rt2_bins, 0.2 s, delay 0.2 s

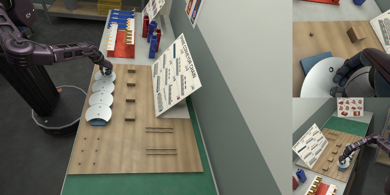R 513 -200 886, -18 -11 -98, 85 48 -21, 5, tips 13 28 105, 19 45 103, 5 47 103, -8 34 55, -18 33 50. Base. Camera 668 -872 1527, 11 61 -78, 99 -4 11

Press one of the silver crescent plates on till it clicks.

0 128 128 128 128 128 128 202 128 128 128 129 130 128 129 130 129 128 128 128 128 128 128 128 128 128
